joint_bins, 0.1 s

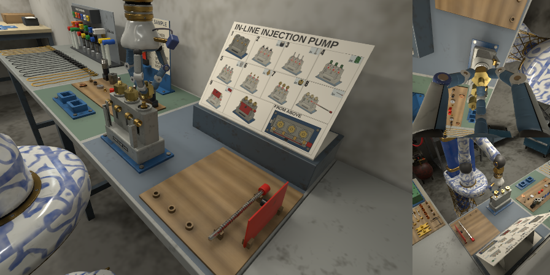R joints 33 4 41 117 -4 60 -153, 415 30 1025, 1 -2 -100, -95 30 -2, 26, tips 0 -21 145, 18 11 145, -19 10 146. Torso joints 513. Base. Camera 110 -453 1237, 63 56 -54, 69 -72 7

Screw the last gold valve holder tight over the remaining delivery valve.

127 127 129 130 128 127 123 20 128 128 128 128 128 128 128 128 128 128 128 128 128
